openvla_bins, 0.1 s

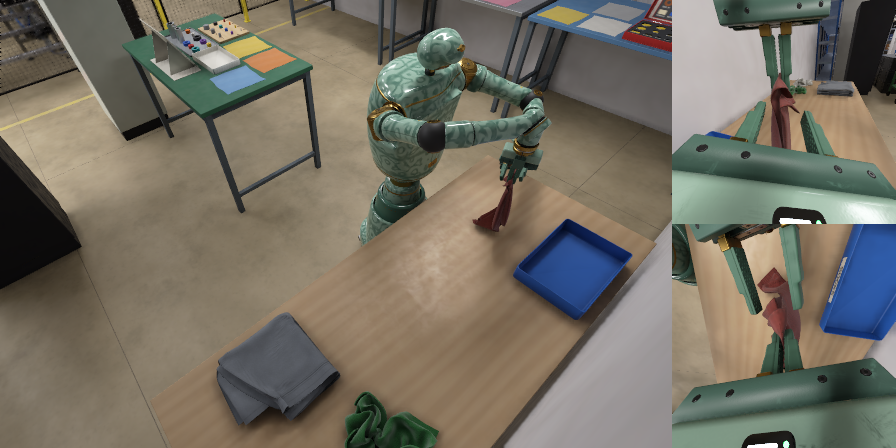R 583 -148 1238, 5 66 75, 88 32 -35, 4. L 604 -162 1285, -48 68 -55, -82 -12 56, 50. Base. Camera 1975, -6 -66 -75

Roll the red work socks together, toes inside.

130 124 131 128 128 128 0 128 128 128 128 128 128 116 128 128 128
